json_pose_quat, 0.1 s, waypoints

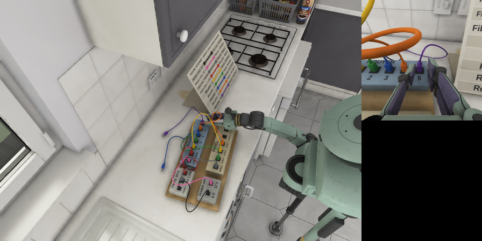R 670 -233 86, 94 1 -35, 2 -100 2, 26. Base. Camera 456 606 1197, 25 -56 -79, -94 -34 -6
{"arm": {"position": [0.670, -0.233, 0.086], "rotation": [0.004, 0.823, 0.012, 0.568], "gripper": 0.026}, "base": [0.000, 0.000, 0.000]}

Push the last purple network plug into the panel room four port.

{"arm": {"position": [0.656, -0.283, 0.097], "rotation": [0.004, 0.824, 0.013, 0.567]}, "base": [0.000, 0.001, 0.000]}
